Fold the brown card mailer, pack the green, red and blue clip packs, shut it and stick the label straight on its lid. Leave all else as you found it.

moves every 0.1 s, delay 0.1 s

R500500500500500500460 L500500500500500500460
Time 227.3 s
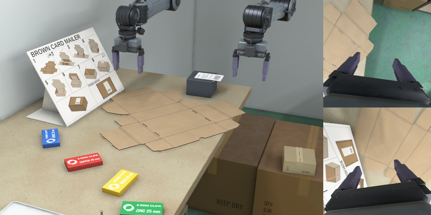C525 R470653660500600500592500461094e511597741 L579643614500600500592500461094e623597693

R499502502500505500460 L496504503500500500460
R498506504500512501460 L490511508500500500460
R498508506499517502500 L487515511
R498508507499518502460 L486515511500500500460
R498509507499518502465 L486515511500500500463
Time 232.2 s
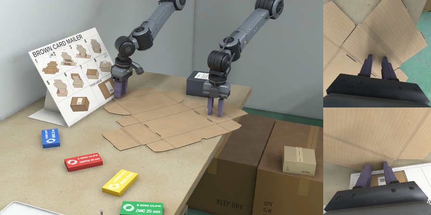C525 R459687679487599506457500410036e516596738 L554689634499600500592501461029e612594693

R497501502
R497500502
R497501503
hold
hold
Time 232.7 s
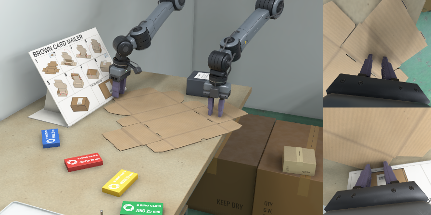C525 R457687680488599506457500410036e516596738 L554689634499600500592501460029e612594693

R497502503
R495502504
R494502505
R493503506
R492503506
R491504507
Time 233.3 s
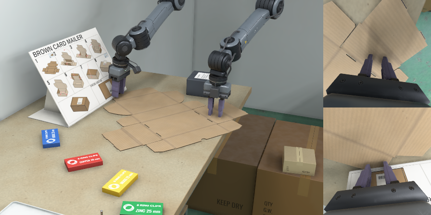C525 R457686679489599506456500410036e515596737 L554689634499600500592501460028e612594693

R491504508
R490504509
hold
hold
R490505509
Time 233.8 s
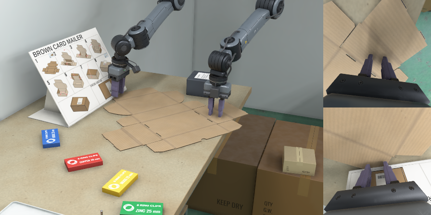C525 R457686679490599506456501410036e515596737 L555689634499600500592501460028e611594693

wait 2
R489505510
hold
R488505511
R487506512
R486506512
hold
R485506513
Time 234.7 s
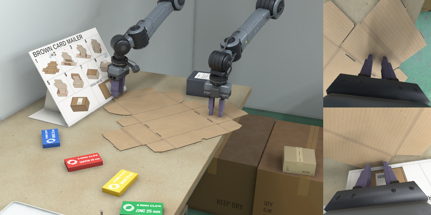C525 R456686679491599505456501410036e515596737 L555689634499600500592501460028e612594693

R484506513
hold
R484507514
R484507514
hold
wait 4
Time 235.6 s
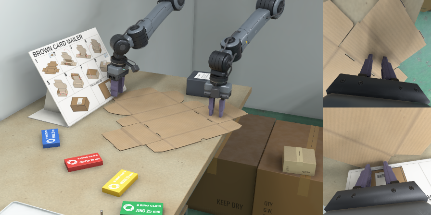C525 R456685679491599505456501410036e514596737 L555689633499600500592501460028e611594693

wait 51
R485507513
hold
hold
hold
hold
hold
hold
hold
hold
hold
hold
hold
hold
hold
hold
hold
hold
hold
hold
L508511503
hold
L508512503
hold
L508513503
hold
hold
L508514503
hold
hold
hold
hold
hold
R485507514
hold
L509514503
R484506514
hold
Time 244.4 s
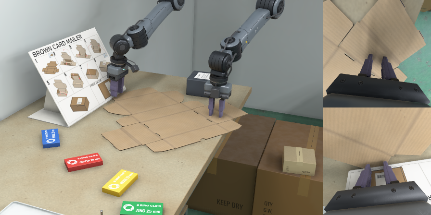C525 R456686679491599505457501410036e514596738 L555689633499600500592501460028e611594693

hold
hold
hold
R484507514 L509514502
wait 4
R483508514 L510514502
hold
R483507515
hold
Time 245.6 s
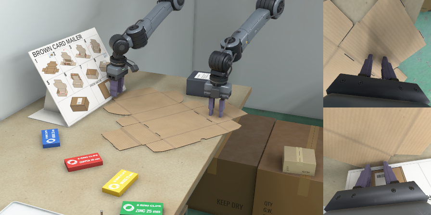C525 R455685679491600505457501410036e514596737 L555689633499600500592501460028e611594693

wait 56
R483508515
hold
hold
hold
hold
hold
hold
hold
hold
hold
hold
hold
hold
hold
hold
R482508515
hold
hold
hold
hold
hold
hold
hold
hold
hold
hold
hold
hold
hold
hold
hold
hold
hold
hold
hold
hold
hold
hold
hold
hold
hold
hold
hold
hold
hold
hold
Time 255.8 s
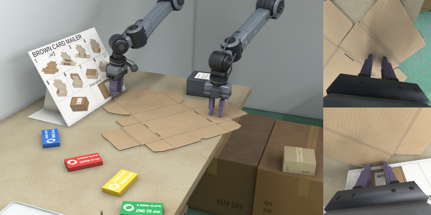C525 R455685679491600505457500410036e514596737 L555689633499600500592501460028e611594693

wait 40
R482507516
hold
R483508515
hold
hold
hold
hold
hold
hold
hold
hold
hold
hold
hold
hold
hold
hold
hold
hold
hold
hold
hold
R483508515
hold
hold
hold
hold
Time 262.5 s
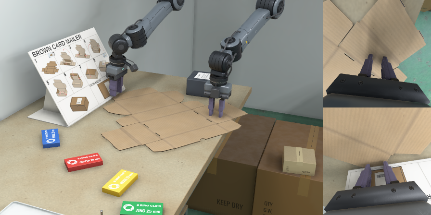C525 R455685680491600505457500410036e514596738 L555689633499600500592501460028e611594693

hold
hold
hold
hold
hold
hold
hold
hold
hold
hold
hold
hold
hold
hold
hold
hold
hold
hold
hold
hold
hold
hold
hold
hold
hold
hold
hold
hold
hold
hold
hold
R483508515
hold
hold
hold
hold
L511514502
hold
hold
R482508516
hold
hold
hold
hold
hold
hold
hold
hold
L512514502
R482508516
hold
hold
hold
hold
hold
hold
hold
hold
hold
hold
hold
hold
hold
hold
hold
hold
hold
hold
hold
hold
hold
hold
hold
R482508516
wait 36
R482509516
L512514502
hold
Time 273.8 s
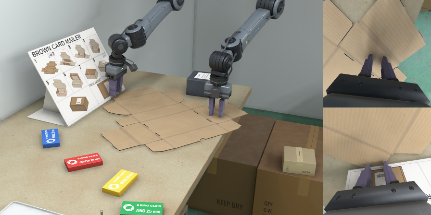C525 R454685680492600504457500410036e514596738 L555689633499600500592501460027e611594693

R482508516
hold
hold
hold
hold
hold
hold
L512514502
hold
hold
hold
R481508516
hold
hold
R482509516
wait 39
R482508516
hold
hold
hold
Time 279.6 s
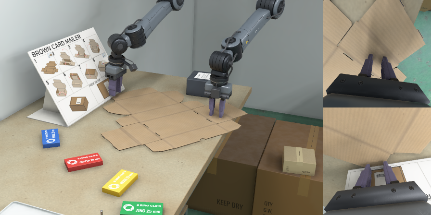C525 R454685680492600504457500410036e514596738 L555689633499600500592501460027e612594693

hold
hold
hold
hold
hold
hold
hold
hold
hold
hold
hold
hold
hold
L512514502
hold
R482508516
hold
hold
R482509516
hold
hold
hold
hold
hold
hold
L512514502
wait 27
R482508516
hold
hold
hold
hold
hold
hold
hold
hold
hold
hold
hold
hold
hold
hold
R482508516
hold
hold
hold
hold
hold
hold
hold
hold
hold
R482509516
hold
hold
hold
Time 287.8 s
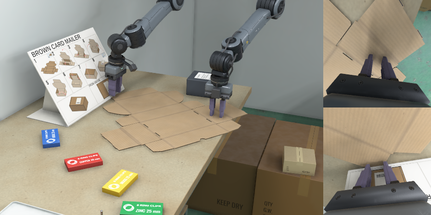C525 R454685680492600504457500410036e513596738 L556689633498600500592501460027e612594692

hold
hold
hold
hold
hold
hold
hold
hold
hold
L512514503
hold
hold
hold
hold
L512514503
hold
hold
hold
hold
hold
hold
hold
hold
hold
hold
hold
hold
hold
hold
hold
hold
hold
R482508517
hold
hold
hold
hold
hold
hold
R482508516
hold
hold
hold
hold
L511514503
hold
hold
hold
hold
hold
hold
hold
hold
hold
hold
hold
hold
hold
hold
R482508516
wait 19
L512514503
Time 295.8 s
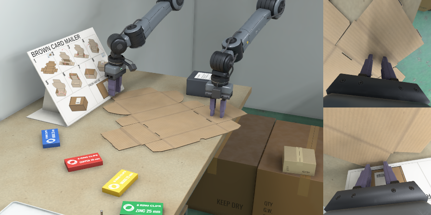C525 R453685680491600504457500410036e513596738 L556689632498600500592501460027e612594692

hold
hold
R482509516
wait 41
R482508517
hold
hold
R482508516
hold
hold
hold
hold
hold
hold
hold
hold
hold
hold
hold
R482508516
hold
hold
hold
hold
hold
hold
hold
hold
hold
hold
hold
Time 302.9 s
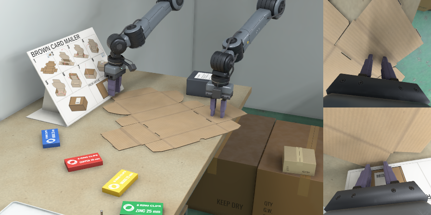C525 R453685680491600504457500410036e513596738 L556689632499600500592501460027e612594692

L511514503
hold
hold
R482508516
L512514503
hold
hold
hold
hold
hold
hold
hold
hold
hold
hold
hold
hold
hold
hold
hold
hold
hold
hold
hold
hold
hold
hold
R482508516
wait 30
R482508516
hold
hold
hold
hold
hold
hold
hold
hold
hold
hold
hold
hold
hold
hold
L511514504
hold
hold
R482508517
L512514504
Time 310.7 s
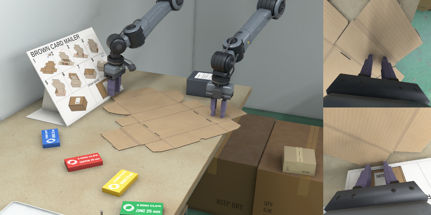C525 R453685680491600504457500410036e513596738 L557689632498600500592501460027e612594692

hold
hold
hold
hold
hold
hold
hold
hold
hold
L512514504
hold
hold
hold
hold
hold
hold
hold
L511514504
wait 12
R482508516
hold
hold
hold
hold
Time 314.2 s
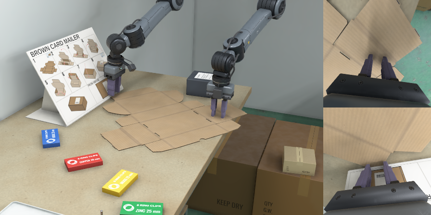C525 R453685680491600504457500410036e513596738 L557689632499600500592501460028e612594692

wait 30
L511514504
hold
R482508516
hold
hold
hold
hold
hold
hold
hold
hold
L512514504
hold
hold
R482508517
hold
hold
hold
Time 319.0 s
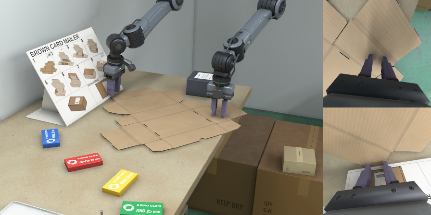C525 R452685681491600504457500409036e513596738 L557689631498600500592501460027e613594692

hold
hold
hold
hold
hold
hold
hold
hold
hold
hold
hold
hold
hold
hold
hold
hold
hold
hold
hold
hold
hold
hold
hold
hold
hold
hold
hold
hold
hold
hold
hold
hold
hold
hold
hold
hold
hold
hold
hold
hold
R482508516
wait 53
R482507516
hold
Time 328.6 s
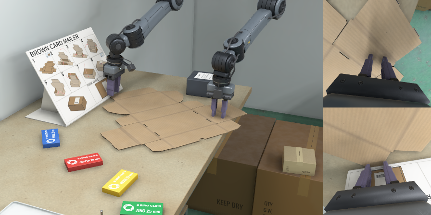C525 R452685681491600504458500409036e513596738 L557689631498600500592501460027e613594692

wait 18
R483508516
hold
hold
hold
hold
hold
hold
hold
R483508516
hold
hold
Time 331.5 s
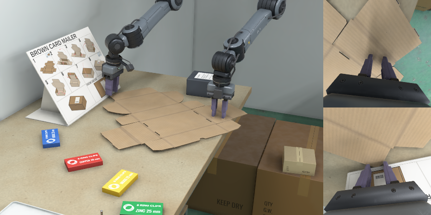C525 R448686684489599506456500410036e511596738 L557689631499600500592501461028e613594692

hold
hold
hold
hold
hold
R504502503
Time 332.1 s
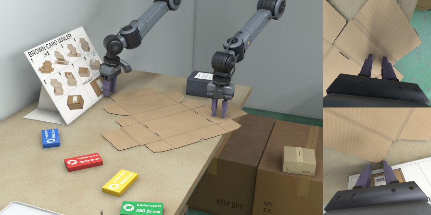C525 R447687684488599506457500410036e511596738 L557689631499600500592501461028e613594692

R505503503 L510514505
hold
R503502502
hold
hold
R511484497500499500508 L505504503
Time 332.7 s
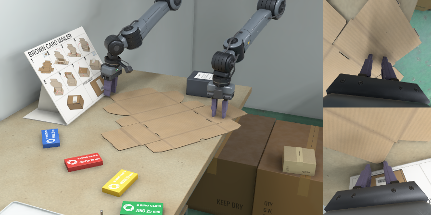C525 R448687685488599506457500410036e512596739 L557689631499600500592501461028e613594692

R521467494500497500500 L501492500501500499516
R524463492500493500500 L500472499
R519463491500489500500 L499452497
R517464492500486500500 L506448497
R517468493501484499500 L513449496
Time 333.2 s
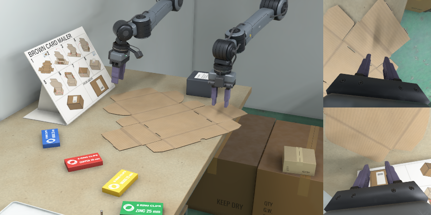C525 R459667681486599503472499404044e513599750 L559671630500600500592500460044e618596696

R516469493501484499500 L517450494
R515468493500484500500 L517450493
R515468493500484500500 L518450493
R516469494500484499500 L518454494
R515469493500484499500 L511471496
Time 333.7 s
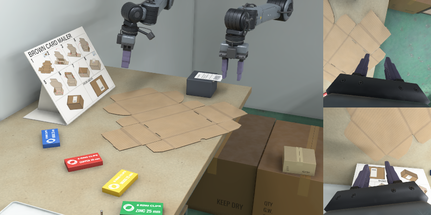C525 R467651677486599500499500400044e505598757 L567646627500600500592500461044e623598698

R514471494501485500500
R508482496501491500500
hold
R501500500
hold
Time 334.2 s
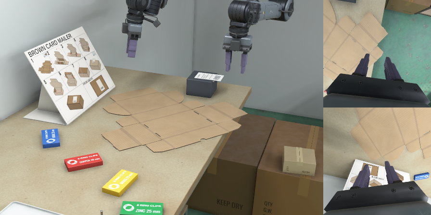C525 R471641675486599498516501401044e499597760 L569641626500600500592500461044e623598698

L500500500
L499499498499500500500
L496497494497500500500
L493494489494500500500
L489490483491500501500
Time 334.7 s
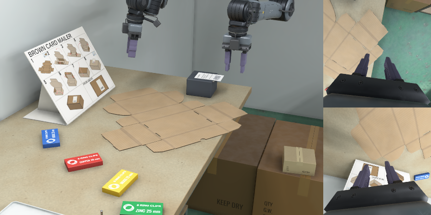C525 R471641675486599498516501401044e499597760 L567640624500600496592498461044e624597696

L485485479489500502500
L480481476487500503500
L476478473485500504500
L472475473484501505500
L468473475483501507500
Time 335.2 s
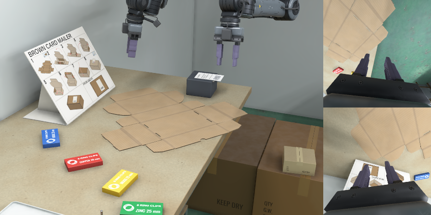C525 R471641675486599498516500401044e499597760 L555629610493595470592494461044e626594685

L465472479483502509500e506489472
L464472484485504510500e509486468
L464472489487506512500e510483465
L466476496491507513500e510482467
L470483503494508512500e510481469
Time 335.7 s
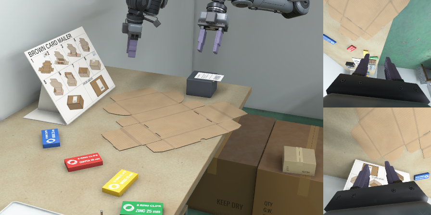C525 R471641675486599498516500401044e499597760 L536614603472581448589502455044e630586667

L476488509498509510500e511477468
L482492514502510508500e512473467
L489496519505511506500e513468465
L497500523507511503500e514463465
L508504524510511499500e513460467
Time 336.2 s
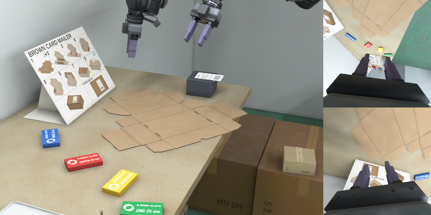C525 R471641675486599498516501401044e499597760 L527610612453577458579515440044e637570648

L520508522512509495500e513459471
L532511519513506492500e514459475
L541512516513502489500e514460479
L549512512513499487500e513462483
L554510509513496486500e514465487
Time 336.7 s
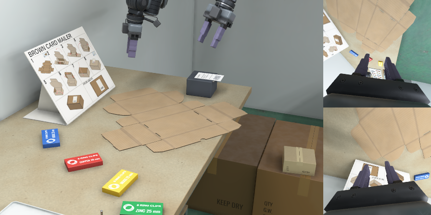C525 R471641675486599498516500401044e499597760 L543615621462590478576517437044e643552637

L556508507512494486500e513467490
L554505506511492486500e512469492
L551502505510491487500e511474495
L545499504508491488500e510479497
L539498503507492489500e508483498
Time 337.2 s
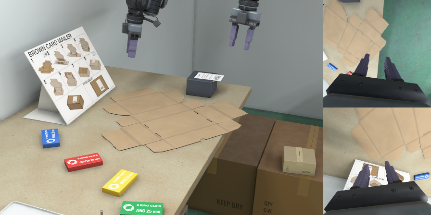C525 R471641675486599498516500401044e499597760 L572618623488599493587508451044e651535632

L531498503505494492500e505484498
L522498502504495494500e504489499
L513498502502497496500e503496500
L505499501501499498500e501499500
Le498498499
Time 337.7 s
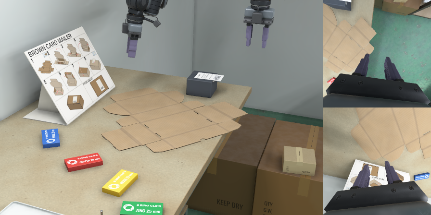C525 R471641675486599498516501401044e499597760 L585617624500600500592500460044e655528631

L499500500500500500500
hold
hold
R500499498499499500500
R501497492499497502500e502500498
R503493484498495504500
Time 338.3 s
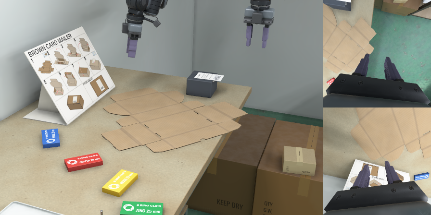C525 R471641674486599497517500402044e500597759 L585617624500600500592500460044e654528631

R504489475497492506500
R506485467495489508500
R509480459494486509500e491496483
R514476453493483511500e490494480
R520472448491481512500e486492477
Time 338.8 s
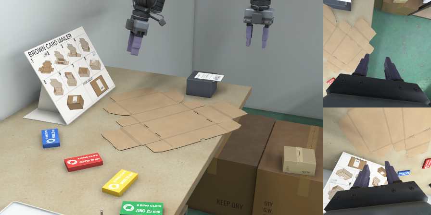C525 R475633656473595486537497407044e494594751 L585617624500600500592500460044e654528631

R526470446490478513500e483489474
R532470447490475514500e482487473
R539471449490473515500e480484473
R544475456491472514500e479481472
R547481465493470513500e479478473
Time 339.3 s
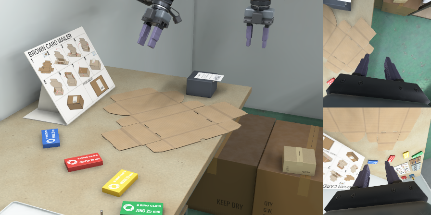C525 R492617627462581455576498434044e482586735 L585617624500600500592500460044e654528631

R547490475496469513500e479476474
R543499486499470512500e479473475
R536505494500472508500e477469476
R527508501501476502500e475466479
R518508509504481494500e476463483
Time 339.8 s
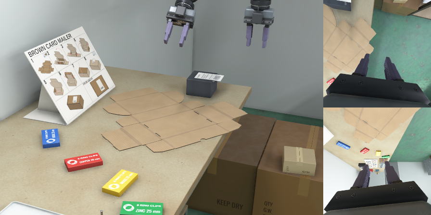C525 R513614617475571435597514479044e472573724 L585617624500600500592500460044e654528631

R510508517508487489500e476462487
R501509525513493487500e477462490
R491510532517498488500e480463493
R482509538520502490500e481463496
R475508542522506492500e483465498
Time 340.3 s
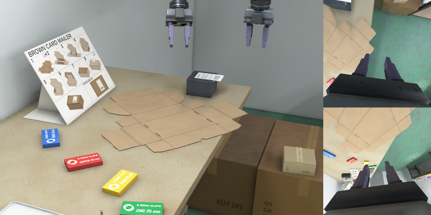C525 R515619630502585448600497499044e456548717 L585617624500600500592500460044e654528631

R470505544522510494500e486468500
R468501543521512497500e488470501
R469498541520513499500e490475502
R472496538518513500500e492478502
R476495533515512501500e494480501
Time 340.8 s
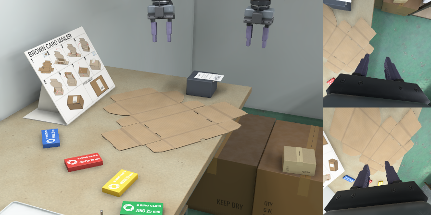C525 R501620652503598479597492479044e450536719 L585617624500600500592500460044e654528631

R480494526512511501500e496485501
R486495519509508501500e498490500
R492497512506505500500e499494500
R496498506503503500500
hold
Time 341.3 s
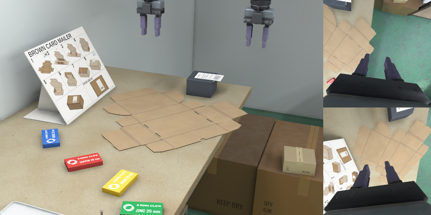C525 R491618665500600499592499461044e448528720 L585617624500600500592500460044e654528631

hold
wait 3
R499499499
R498499498
hold
hold
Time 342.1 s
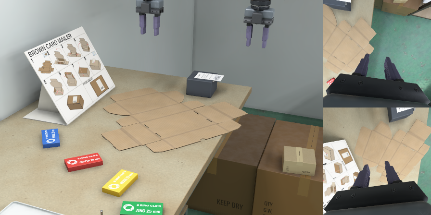C525 R490617665500600500592500460044e448528720 L585617624500600500592500460044e654528631

hold
B500501499
B501504495
B502508490
B502512484
B503516479
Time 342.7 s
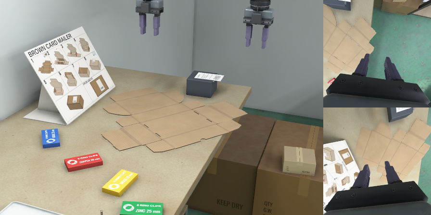C525 R491617665500600500591500458044e449528721 L585617623500600500591500458044e654528629

B504520475
B505524470
B505527466
B506530461
B507534456
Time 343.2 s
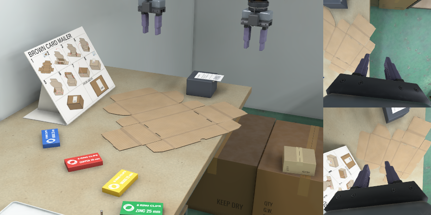C525 R493617669500600500586500448044e457528728 L581617616500600500586500448044e651528615

B508538452
B509541449
B510543444
B511546440
B511549437
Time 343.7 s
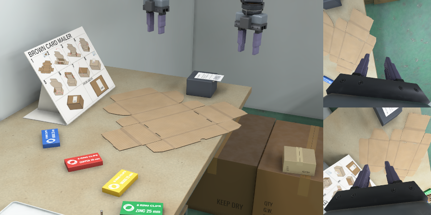C525 R498617675500600500572500430044e477528741 L572617603500600500572500430044e639528585

B512552434
B513554431
B514556428
B514558425
B514559423
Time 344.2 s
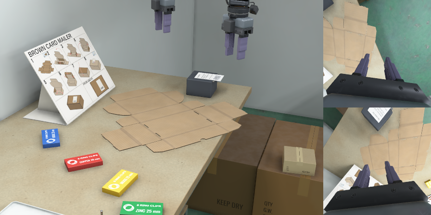C525 R504617679500600500553500415044e498528748 L559617591500600500553500415044e622528561

B515561421
B516563420
B516563419
B516564417
B516564416
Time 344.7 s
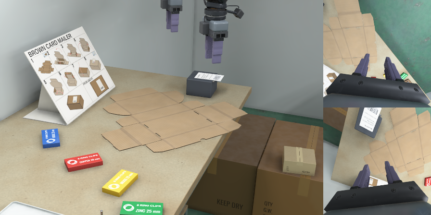C525 R515617682500600500521500402044e535528749 L537617582500600500521500402044e583528529

B516565416
B517566416
B517565416
B516565416
B516564417
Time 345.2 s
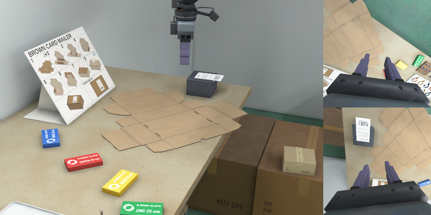C525 R526617682500600500488500401044e566528739 L514617580500600500488500401044e540528515

B516563419
B515562420
B515561421
B515559423
B514558425
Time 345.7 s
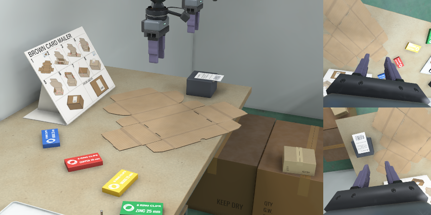C525 R535617679500600500461500408044e587528724 L495617584500600500461500408044e506528514

B513556428
B513554431
B512552434
B511549437
B511546440
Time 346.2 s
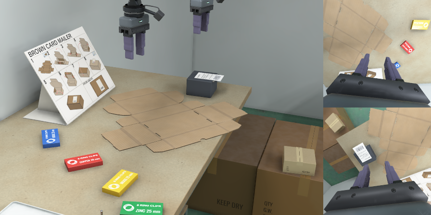C525 R542617673500600500436500423044e607528698 L476617594500600500436500423044e463528526

B510543444
B509541448
B508538452
B507534456
B507531460
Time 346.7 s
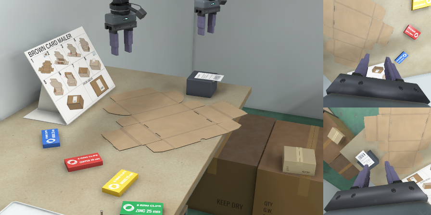C525 R546617668500600500422500438044e615528680 L466617603500600500422500437044e440528539

B506527465
B505523470
B503520475
B503516480
B502512485
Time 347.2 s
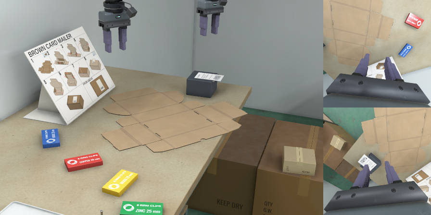C525 R548617665500600500415500447044e618528670 L461617610500600500416500446044e428528549

B501508489
B501504494
hold
hold
hold
